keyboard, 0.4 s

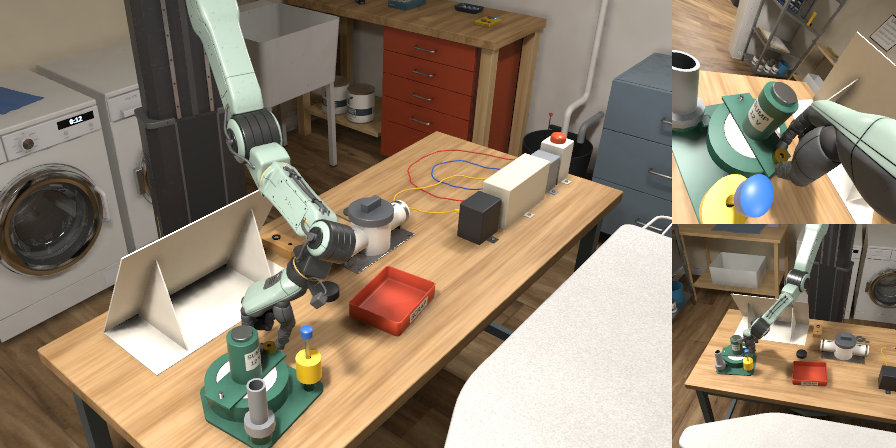R -140 896 1004, 0 100 0, -99 1 10, 7, tips 13 38 148, 27 75 151, 8 54 84, -14 50 74. Base. Camera 1819, -1 53 85, 100 1 0

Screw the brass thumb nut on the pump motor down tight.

> z2 thumb 2 -11 2 index -4 12 3
